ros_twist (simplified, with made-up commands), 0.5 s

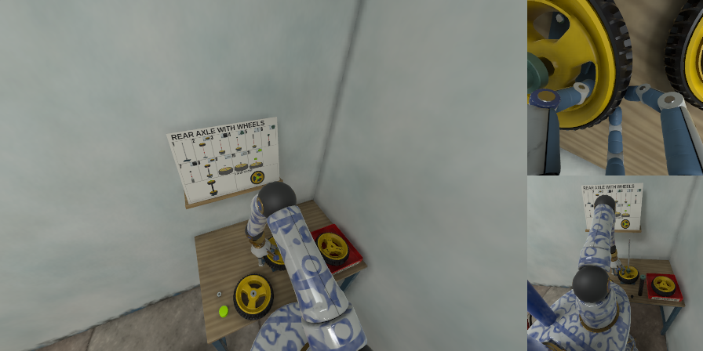R 484 150 691, 8 -16 -98, -33 93 -18, 33, tips 0 -34 147, 16 11 144, -17 10 145. Base. Camera 26 152 1572, 78 0 -63, 0 -100 0

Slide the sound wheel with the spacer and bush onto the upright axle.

twist: {linear: {x: 0.000, y: -0.001, z: 0.020}, angular: {x: 0.00, y: 0.00, z: 0.00}}
gripper: {position: 0.067}
thumb: {thumb_x: 0.000, thumb_y: -0.027, thumb_z: -0.001}
index: {index_x: 0.042, index_y: 0.022, index_z: 0.002}
middle: {middle_x: -0.039, middle_y: 0.024, middle_z: 0.003}
cmd_vel: {linear: {x: 0.000, y: 0.000}, angular: {z: 0.000}}
